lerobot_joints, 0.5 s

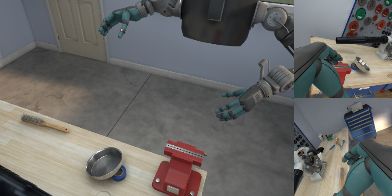R joints 152 56 -134 138 -114 109 8, 465 -337 442, 82 -17 -54, -23 -97 -5, 84, tips 15 -3 124, 21 95 125, 4 97 125, -12 97 122. L joints 14 56 -19 126 69 -43 56, 489 131 255, 0 -82 -57, -100 3 -5, 96, tips 15 12 123, 21 -106 124, 4 -106 125, -13 -107 122. Torso joints 465. Camera 1178 121 813, -70 -30 -65, -39 92 0
{"right_j1.pos": 152.0, "right_j2.pos": 55.7, "right_j3.pos": -133.6, "right_j4.pos": 137.6, "right_j5.pos": -114.5, "right_j6.pos": 108.6, "right_j7.pos": 7.9, "right_grip.pos": 88, "right_thumb_x.pos": 15.1, "right_thumb_y.pos": -3.0, "right_thumb_z.pos": 124.2, "right_index_x.pos": 21.0, "right_index_y.pos": 95.3, "right_index_z.pos": 125.5, "right_middle_x.pos": 4.0, "right_middle_y.pos": 97.2, "right_middle_z.pos": 125.4, "right_ring_x.pos": -12.5, "right_ring_y.pos": 97.2, "right_ring_z.pos": 121.8, "left_j1.pos": 13.8, "left_j2.pos": 55.8, "left_j3.pos": -19.2, "left_j4.pos": 126.4, "left_j5.pos": 69.5, "left_j6.pos": -42.6, "left_j7.pos": 55.8, "left_grip.pos": 100, "left_thumb_x.pos": 15.0, "left_thumb_y.pos": 12.0, "left_thumb_z.pos": 123.1, "left_index_x.pos": 21.1, "left_index_y.pos": -105.6, "left_index_z.pos": 124.2, "left_middle_x.pos": 4.0, "left_middle_y.pos": -106.2, "left_middle_z.pos": 125.3, "left_ring_x.pos": -12.6, "left_ring_y.pos": -106.9, "left_ring_z.pos": 121.5, "t1.pos": 464.7}

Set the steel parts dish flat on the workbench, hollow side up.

{"right_j1.pos": 138.3, "right_j2.pos": 57.4, "right_j3.pos": -123.8, "right_j4.pos": 127.2, "right_j5.pos": -102.5, "right_j6.pos": 98.4, "right_j7.pos": 34.8, "right_grip.pos": 45, "right_thumb_x.pos": 15.1, "right_thumb_y.pos": 20.5, "right_thumb_z.pos": 124.4, "right_index_x.pos": 21.0, "right_index_y.pos": 73.4, "right_index_z.pos": 125.6, "right_middle_x.pos": 4.0, "right_middle_y.pos": 74.7, "right_middle_z.pos": 125.4, "right_ring_x.pos": -12.5, "right_ring_y.pos": 75.5, "right_ring_z.pos": 121.8, "left_j1.pos": 13.8, "left_j2.pos": 55.8, "left_j3.pos": -19.2, "left_j4.pos": 126.4, "left_j5.pos": 69.5, "left_j6.pos": -42.5, "left_j7.pos": 55.7, "left_grip.pos": 100, "left_thumb_x.pos": 15.0, "left_thumb_y.pos": 12.0, "left_thumb_z.pos": 123.1, "left_index_x.pos": 21.1, "left_index_y.pos": -105.6, "left_index_z.pos": 124.2, "left_middle_x.pos": 4.0, "left_middle_y.pos": -106.2, "left_middle_z.pos": 125.3, "left_ring_x.pos": -12.6, "left_ring_y.pos": -106.9, "left_ring_z.pos": 121.5, "t1.pos": 465.0}
